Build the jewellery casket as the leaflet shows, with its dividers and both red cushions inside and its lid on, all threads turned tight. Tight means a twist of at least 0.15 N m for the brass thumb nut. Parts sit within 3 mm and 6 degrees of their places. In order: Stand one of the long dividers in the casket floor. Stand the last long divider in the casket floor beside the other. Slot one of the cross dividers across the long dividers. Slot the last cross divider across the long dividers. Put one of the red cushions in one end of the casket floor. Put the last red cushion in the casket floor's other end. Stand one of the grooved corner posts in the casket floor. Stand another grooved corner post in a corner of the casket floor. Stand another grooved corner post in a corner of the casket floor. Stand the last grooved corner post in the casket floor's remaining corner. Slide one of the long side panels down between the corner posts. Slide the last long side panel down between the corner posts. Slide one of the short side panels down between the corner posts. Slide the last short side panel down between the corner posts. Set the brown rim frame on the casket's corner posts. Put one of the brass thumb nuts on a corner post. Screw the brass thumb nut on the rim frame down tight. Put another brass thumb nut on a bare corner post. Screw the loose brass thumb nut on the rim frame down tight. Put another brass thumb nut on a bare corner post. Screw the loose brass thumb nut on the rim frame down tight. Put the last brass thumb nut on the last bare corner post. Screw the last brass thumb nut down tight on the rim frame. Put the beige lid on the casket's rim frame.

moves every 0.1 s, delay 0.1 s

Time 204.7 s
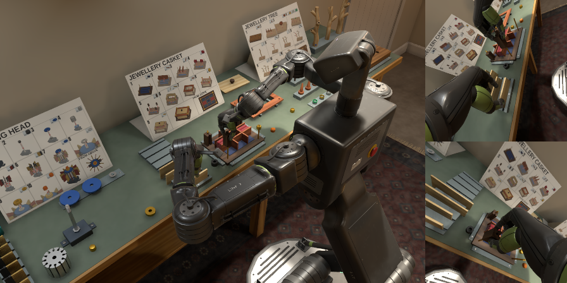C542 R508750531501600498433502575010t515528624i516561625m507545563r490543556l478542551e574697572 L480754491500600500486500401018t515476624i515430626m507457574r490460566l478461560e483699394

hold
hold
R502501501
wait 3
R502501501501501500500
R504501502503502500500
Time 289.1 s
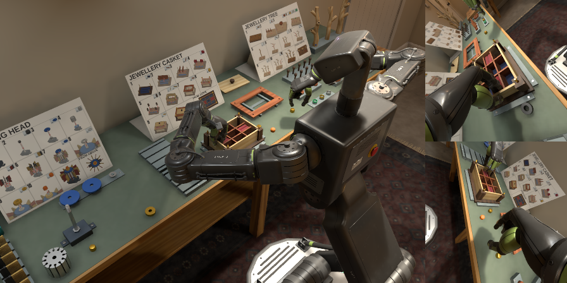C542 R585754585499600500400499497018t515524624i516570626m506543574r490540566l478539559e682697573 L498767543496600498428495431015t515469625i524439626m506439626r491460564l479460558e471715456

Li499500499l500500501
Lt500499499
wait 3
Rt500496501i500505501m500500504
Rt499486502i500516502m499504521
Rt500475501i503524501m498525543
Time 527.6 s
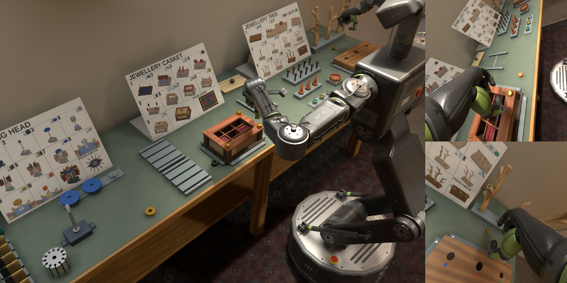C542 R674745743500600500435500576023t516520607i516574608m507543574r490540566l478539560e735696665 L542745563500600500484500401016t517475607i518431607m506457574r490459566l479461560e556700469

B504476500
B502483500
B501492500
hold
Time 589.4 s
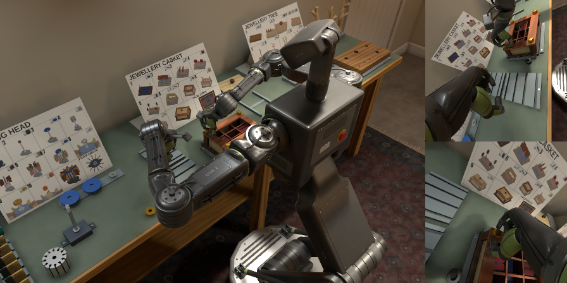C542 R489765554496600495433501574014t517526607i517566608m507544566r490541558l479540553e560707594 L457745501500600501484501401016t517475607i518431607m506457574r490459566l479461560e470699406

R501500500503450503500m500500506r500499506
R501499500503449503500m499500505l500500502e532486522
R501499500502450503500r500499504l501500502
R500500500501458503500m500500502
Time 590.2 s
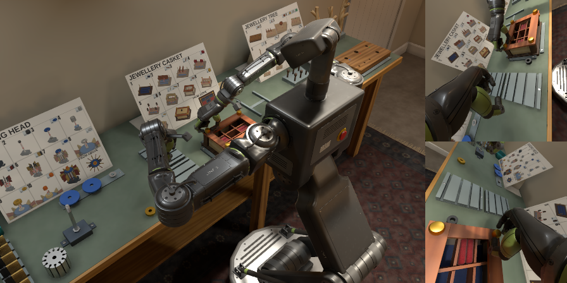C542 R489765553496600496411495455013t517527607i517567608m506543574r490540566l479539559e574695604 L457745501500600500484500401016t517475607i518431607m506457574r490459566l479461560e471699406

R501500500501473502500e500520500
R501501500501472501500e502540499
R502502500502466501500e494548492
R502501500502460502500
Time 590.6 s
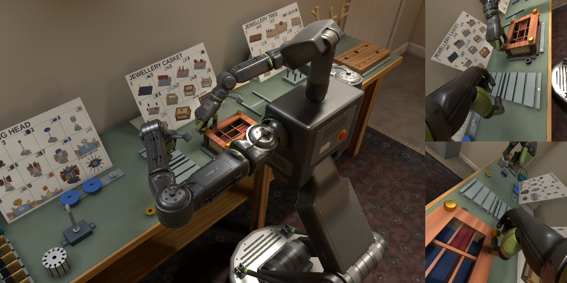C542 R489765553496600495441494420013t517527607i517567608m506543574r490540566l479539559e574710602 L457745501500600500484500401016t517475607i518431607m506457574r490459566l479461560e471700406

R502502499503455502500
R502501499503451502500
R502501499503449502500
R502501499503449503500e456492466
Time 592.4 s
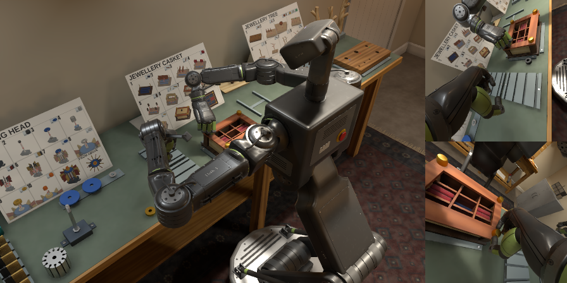C542 R489765553495600496535498407009t517529607i518563608m506543574r490540566l479539559e552712585 L457745501500600500484500401016t517475607i518431607m506457574r490459566l479461560e470700406

R501500501497546498500t501506497i501494497m500500497r500500497l500500498
R501500502497550498500t501509496i502491496l501500497
R500500502497550499500t501507497m500500497r500500497e539496529
R500500501497547499500t501508497i501490496m500500497r500500497l501501497
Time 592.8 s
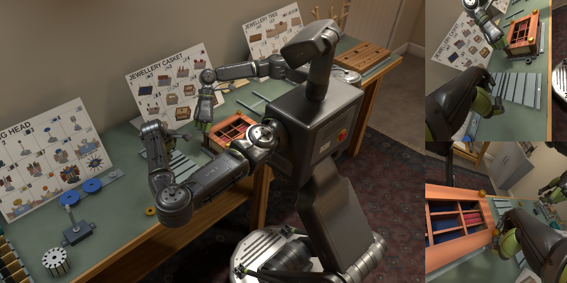C542 R489765553496600496466495406007t518531606i519563607m506543571r490540563l479539557e568713598 L457745501500600500484500401016t517475607i518431607m506457574r490459566l479461560e471700406

R500499501497542499500m500500497e522478517
R500499501498538500500m500500497r500500497l500500498
R500500501498534500500m500500497r500500497l500500498
R500500501497531499500
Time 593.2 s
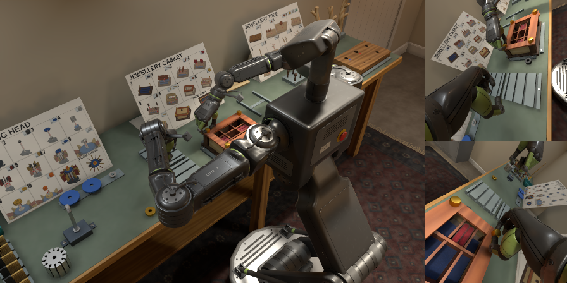C542 R489765554496600497424494436007t518531606i518562608m506543567r491540560l479540554e575703604 L457745501500600500484500401016t517475607i518431607m506457574r490459566l479461560e471700406

R501500500497530498500m500500497r499501497l500501498e504496502
R501501500498533498500e504515501
R501501500498537499500
R501501500498540499500m500501498r500501499l500501499
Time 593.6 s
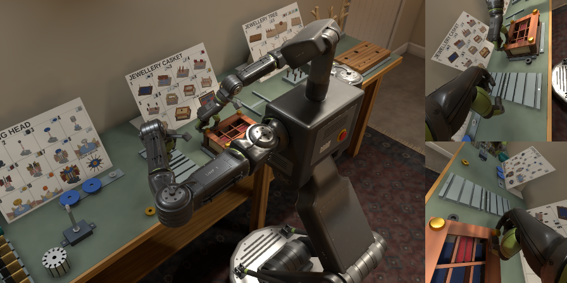C542 R489765554496600496401495485007t518531606i518562608m506543564r490541557l479541552e576706604 L457745501500600500484500401016t517475607i518431607m506457574r490459566l479461560e470700406

R501501500498545498500
R501501500497550497500
R501501500497552497500m500501500r500502499
R501501500498552497500e464510473
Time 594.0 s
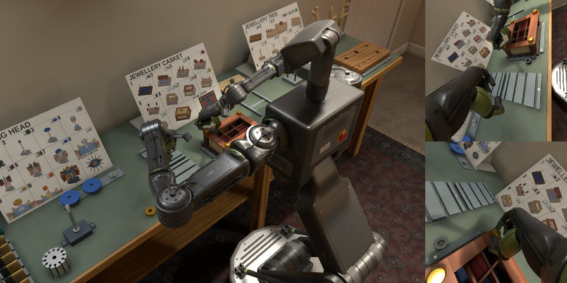C542 R489765554495600495411498545008t518531607i518562608m506544563r490542556l478541551e567713598 L457745501500600500484500401016t517475607i518431607m506457574r490459566l479461560e470700406

R501502500498552497500
R501502500498552497500e465508467
R502502500497551497500e465496467
R502502500498548496500e469484471
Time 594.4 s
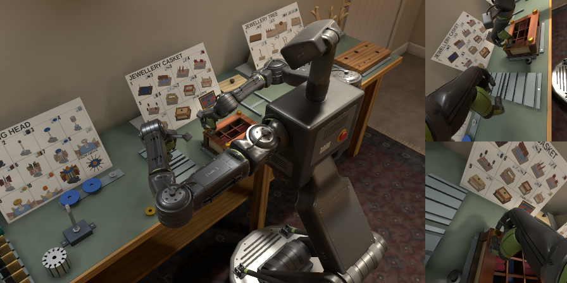C542 R489765554494600495466503594008t518530607i518562608m506545563r490543556l478541551e553716585 L457745501500600500484500401016t517475607i518431607m506457574r490459566l479461560e470700406

R502502500498539497500e475486475
R502502500498528498500e485492483
R502502500499514498500
hold
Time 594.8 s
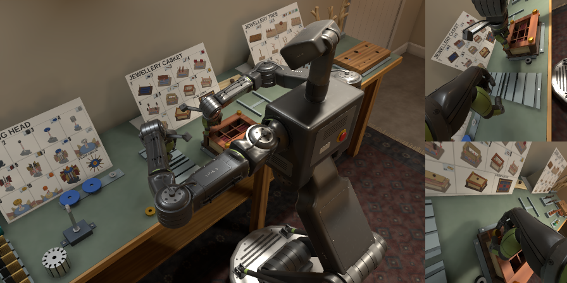C542 R489765554494600496517505598008t518530607i518562608m506545563r490543556l478541551e547712578 L457745501500600500484500401016t517475607i518431607m506457574r490459566l479461560e470700406

hold
Rt500505497i501494497
R501502500499497500500t500501500i500499500
R501501500500487500500t500498500i500502500
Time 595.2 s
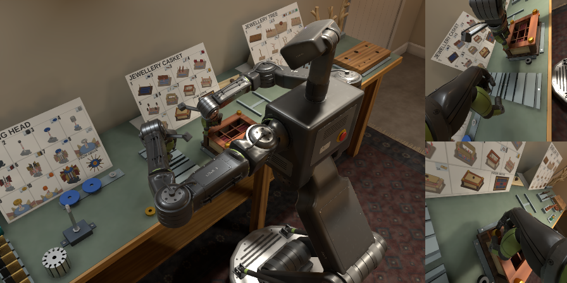C542 R489765554495600496517505598008t518530607i518562608m506545563r490543556l478541551e547712578 L457745501500600500484500401016t517475607i518431607m506457574r490459566l479461560e470700406

R501501500501476501500t500496501i500504500
R501501501501464501500t500496501
R502500501502454502500t500497500
R502500500503450502500t500500499m500499504r500498502l500499501e528493530
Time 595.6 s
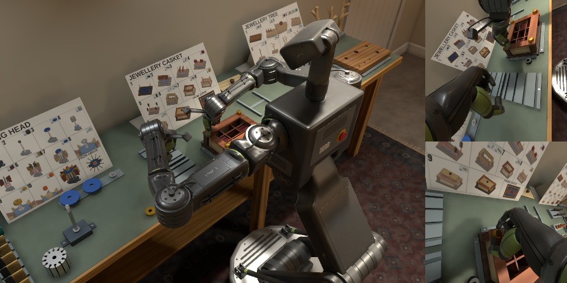C542 R488765554496600495475503597014t518526608i518566608m506545563r490543556l478541551e553709587 L457745501500600500484500401016t517475607i518431607m506457574r490459566l479461560e470700406

R501500499503449503500m500499505r500497503
R501501499502449503500m500500506r500498506l500498505
R501500500502449502500m500500506r500499505l500499504e534487526
R501500500502449502500m500500505
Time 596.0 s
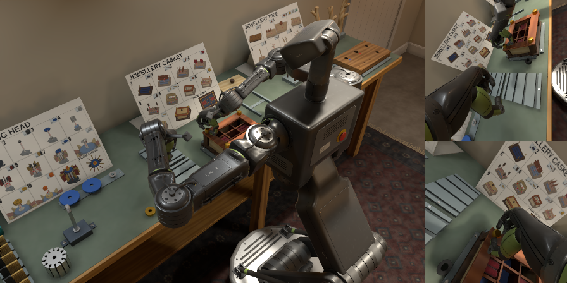C542 R489766554496600496415499552014t518527607i518566608m506544569r490540560l478540554e567706599 L457745501500600500484500401016t517475607i518431607m506457574r490459566l479461560e470700406

R501500500502451503500m500499504r500500502l501500502
R501500500501457503500r500500502e517484510
R500499501501464502500r500500502l500500502
R499499501501468502500m500500501r500500502l500500502
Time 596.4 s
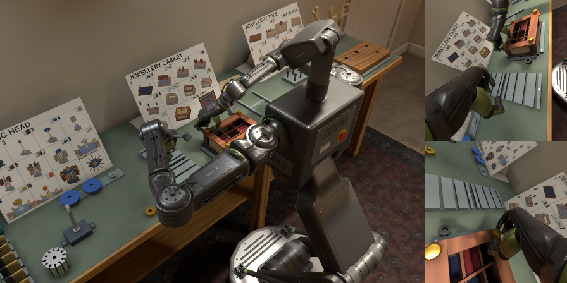C542 R489765554496600496401496486013t518527607i518566608m506543573r490540564l479539557e575699604 L457745501500600500484500401016t517475607i518431607m506457574r490459566l479461560e471699406

R500501501501471502500r500500502
R500500501501472502500l500500502
R500500501501472502500e499519499
R501501499502470502500e498532497
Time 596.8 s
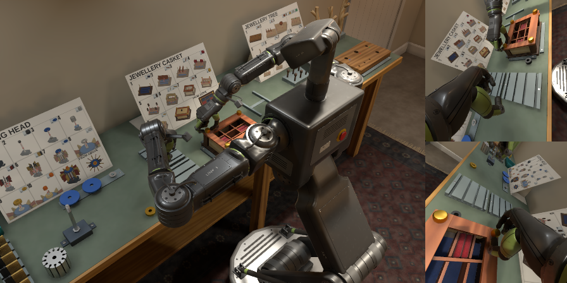C542 R488765554496600496416494446013t518527607i518566608m506543574r490540566l478539559e575701604 L457745501500600500484500401016t517475607i518431607m506457574r490459566l479461560e471700406

R502502499502463501500l501500500
R502501499502457501500
R502501499502453502500
R502501499503450503500
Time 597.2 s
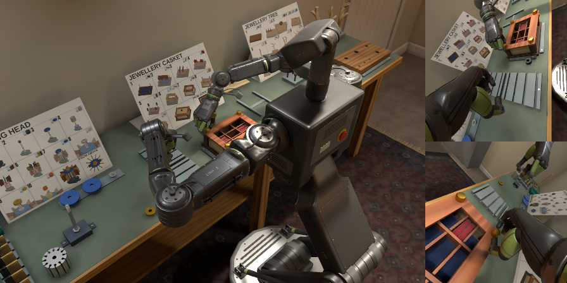C542 R489765554496600496459494409013t518527607i518566608m506543574r490540566l479539560e567712598 L457745501500600500484500401016t517475607i518431607m506457574r490459566l479461560e471700406

R502501499503449503500
R502501499503450502500
R502501499503457502500
R501500500503467501500e473488471
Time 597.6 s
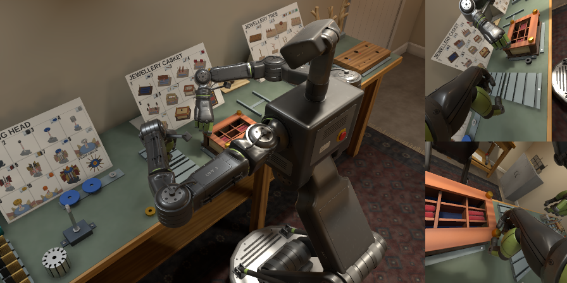C542 R489765553495600494531496405013t518527607i518566608m506543574r490540566l479539560e552712584 L457745501500600500484500401016t517475607i518431607m506457574r490459566l479461560e471700406

R501500501503482501500
R501501501502494500500
R502501501501499500500
hold
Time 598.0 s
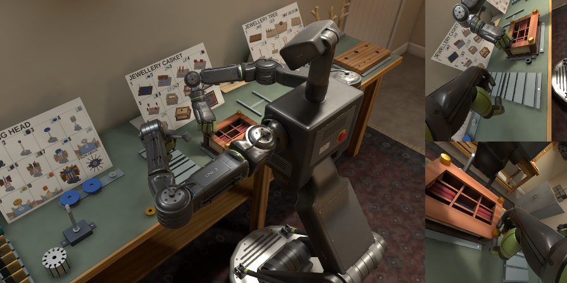C542 R489765554496600495552498415013t518527607i518566608m506543574r490540566l479539560e548710580 L457745501500600500484500401016t517475607i518431607m506457574r490459566l479461560e470700406

hold
hold
hold
Rt500505500i500495500
R502501500500503500500
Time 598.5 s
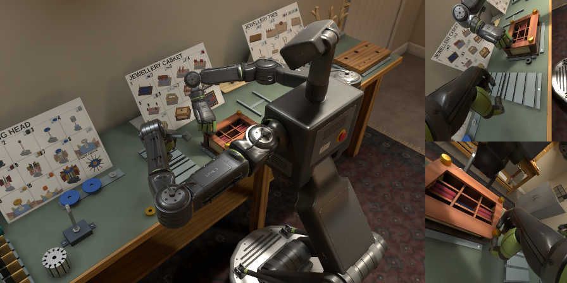C542 R489765554496600496552499414010t518529607i518564608m506543574r490540566l479539560e548710580 L457745501500600500484500401016t517475607i518431607m506457574r490459566l479461560e470700406

R502501501499513500500i500495500
R502501501499524499500t500500499i500499499
R501501501498537499500t500503497i501495497m500500498r500500498l500500498e529504529
R500500501497546499500t501507496i502492495m500500497r500500497
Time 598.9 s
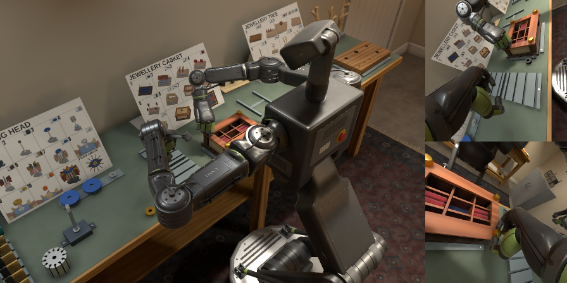C542 R489766554496600496520497402008t517530606i518563608m506543574r490540566l479539559e556712589 L457745501500600500484500401016t517475607i518431607m506457574r490459566l479461560e470700406

R501500501497550498500t501508497i502491496m500500497l500500497
R500499502497551498500t501508497i501490495m500500497r500500497e538496528
R500499501497547499500m500500497r500500497l501501498
R500499501497542500500m500500497r500500497l501501498e522477517
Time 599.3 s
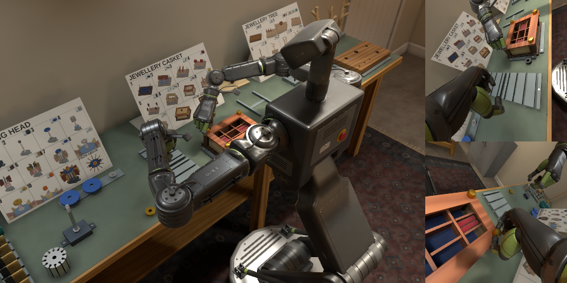C542 R489766554496600497450495414008t518531606i518563608m506544570r490540562l479540556e571712601 L457745501500600500484500401016t517475607i518431607m506457574r490459566l479461560e471700406

R500499502497538500500i502490495m500500497r500500497l500501498
R500499501498534499500m500500497l500500498
R500499501498530499500m500500497r500501497l500500498
R501500500498529499500e503491502 Le500500499
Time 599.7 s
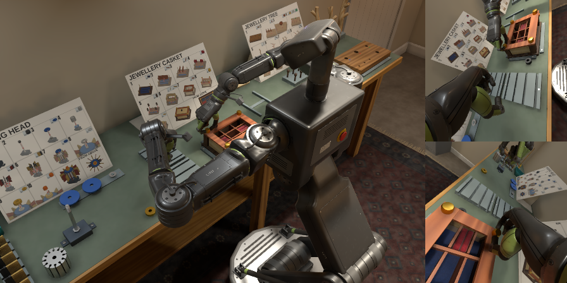C542 R489766554496600496411495454008t518531606i518563608m506544565r491541558l479540553e575701604 L457745501500600500484500401016t517475607i518431607m506457574r490459566l479461560e470700406

R501500500498532499500m500501497l500501498e505518501
R501501500498536499500t500507497r499501499e504537498
R501501501498539499500t501508497e497536493
R501501501497545498500r499501499
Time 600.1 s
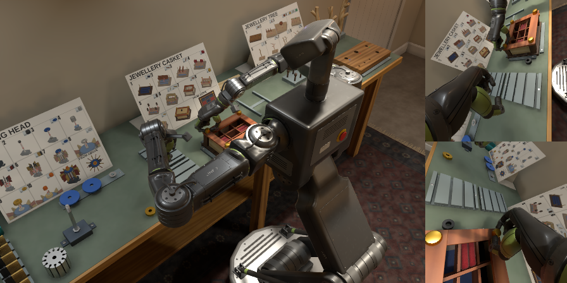C542 R489766554496600496400496507008t518531606i518563608m506545563r490541557l478541552e576712603 L457745501500600500484500401016t517475607i518431607m506457574r490459566l479461560e470700406

R501501501497550498500r500501499
R501501501498551498500r500502499
R501501500498551497500e463505474
R501502501497552497500e461500471
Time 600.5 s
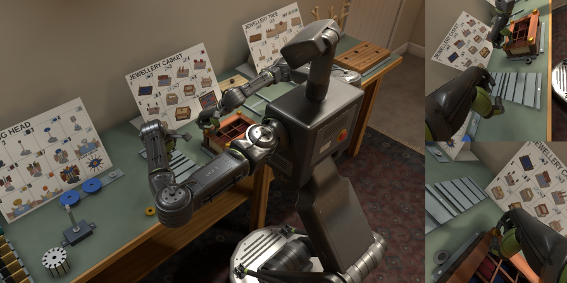C542 R489765554495600495426500567008t518530607i518562608m506545563r490543556l478541551e565719594 L457745501500600500484500401016t517475607i518431607m506457574r490459566l479461560e470700406

R501502500498552497500e463499469
R502502500498551497500e464489469
R502502500498548497500e468480472
R502502500498540498500e475480477
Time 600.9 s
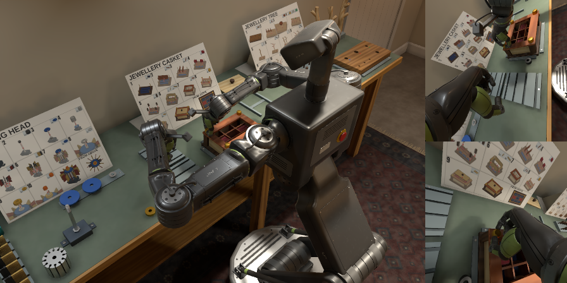C542 R489765554495600496499504600009t517530607i518562607m506545563r490543556l478541551e551715582 L457745501500600500484500401016t517475607i518431607m506457574r490459566l479461560e470700406

R502501500498529498500
R502501500499515499500
R502502500499505499500t501509495i501492496
Rt501508496i501493497
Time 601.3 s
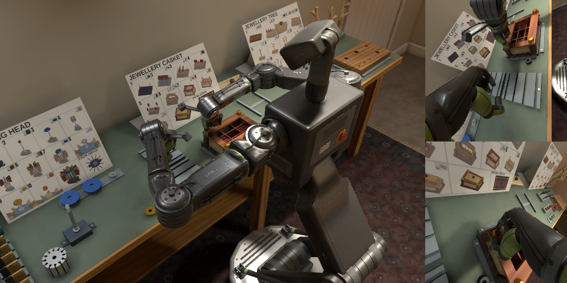C542 R489765554495600496518505598009t518530607i518562607m506545563r490543556l478541551e547714578 L457745501500600500484500401016t517475607i518431607m506457574r490459566l479461560e470700406

hold
R501501500t501505497i501495498
R501501500500499500500t500501500i500499500
R501501500500495501500t500498500i500501500
R501501501500485501500t499496500i499503500
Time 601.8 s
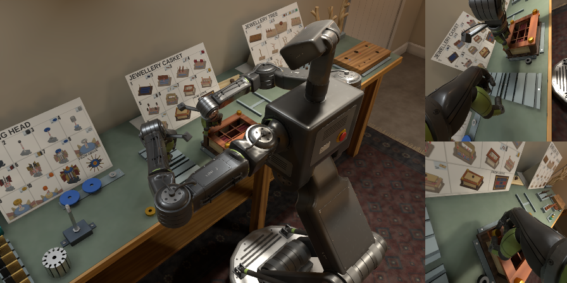C542 R489765554496600496517505598009t518530607i518563607m506545563r490543556l478541551e547713578 L457745501500600500484500401016t517475607i518431607m506457574r490459566l479461560e470700406

R501501501501473501500i500503500e510488516
R501501500502461502500
R501500500502453502500i500501500m500500501
R501500500502449502500t500501500m500499505r500500503l500499504e527484530
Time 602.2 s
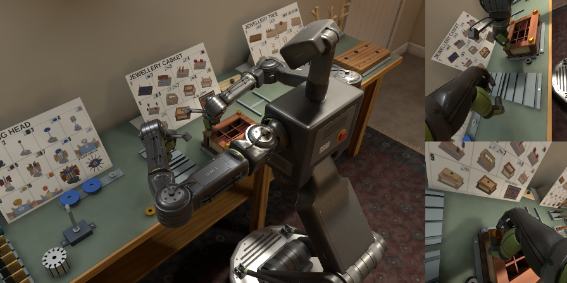C542 R489766554496600496471503596014t517526607i518565607m506545563r490543556l478541551e554709588 L457745501500600500484500401016t517475607i518431607m506457574r490459566l479461560e470700406

R501499500502449503500i499501500m500500506r500498506l500499503
R501500499502449503500t500501499m500500506r500496505l501497504e533485528
R501500499502449503500i500501500m500500506r500498505l501499504
R501500500502449503500m500499505r500501503l500499504e529486519
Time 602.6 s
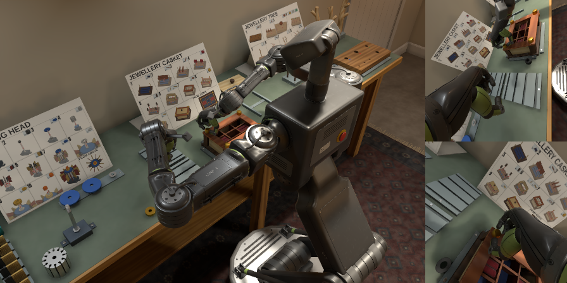C542 R489766554496600496413499550014t517527607i517566608m506544570r490540561l479539555e567703600 L457745501500600500484500401016t517475607i518431607m506457574r490459566l479461560e470700406

R501500500502452503500r500501503
R500499500501460503500r500500502l500500502e514480508 Le500499500
R500499500501467502500e503475501
R500499501501471502500r500499501
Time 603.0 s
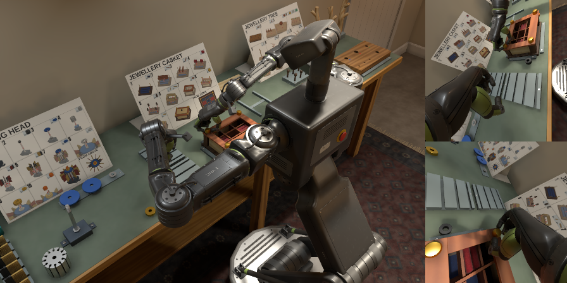C542 R489766554496600496401496486013t517527606i517567608m506543574r490541565l478539559e574695603 L457745501500600500484500401016t517475607i518431607m506457574r490459566l479461560e471700406

R500500501501473502500
R500500501501474502500
R500500501501475502500e503525503
R501501500501475501500e504539502
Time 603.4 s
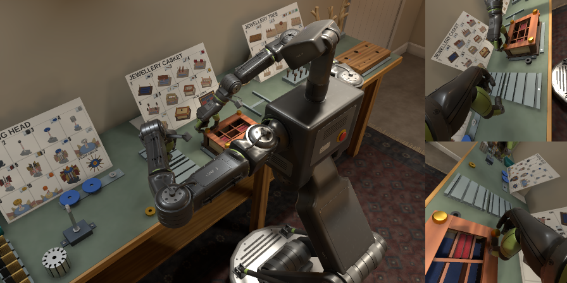C542 R488765554496600496417494444013t517527606i517567608m506543574r490540566l478539560e574697604 L457745501500600500484500401016t517475607i518431607m506457574r490459566l479461560e470700406

R502502500502469501500e499548496
R502501500502462502500e490542489
R502502499502457502500
R501501499503453502500
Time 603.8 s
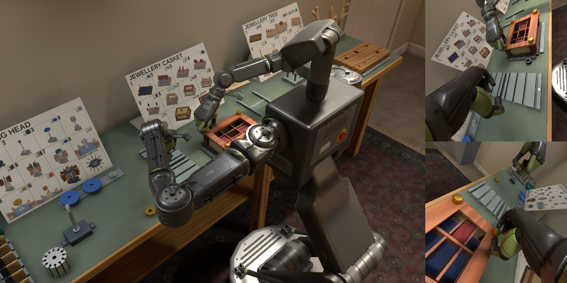C542 R489766554496600495450494414013t517527606i517567608m506543574r490540566l478539560e570714600 L457745501500600500484500401016t517475607i518431607m506457574r490459566l479461560e471700406

R502501499503450502500
R502502499503449502500e456493466
R502501499503452503500e459486466
R502500500503460502500
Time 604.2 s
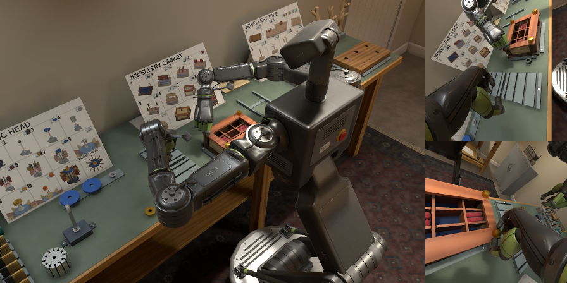C542 R489766553495600494529496404013t517527606i517567608m506543574r490540566l478539560e554713587 L457745501500600500484500401016t517475607i518431607m506457574r490459566l479461560e471700406

R502500501503472501500
R502501500502487501500
R501501501
R501501501501500500500
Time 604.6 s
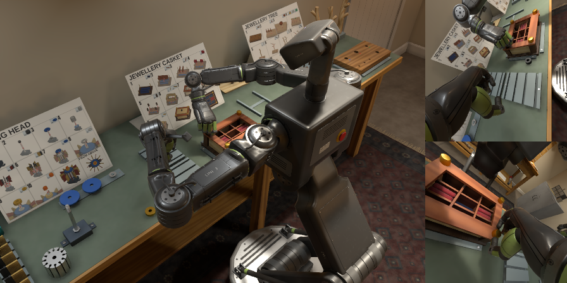C542 R489766554495600495552498415013t517527606i517567608m506543574r490540566l478539560e548711581 L457745501500600500484500401016t517475607i518431607m506457574r490459566l479461560e470700406

hold
hold
hold
hold
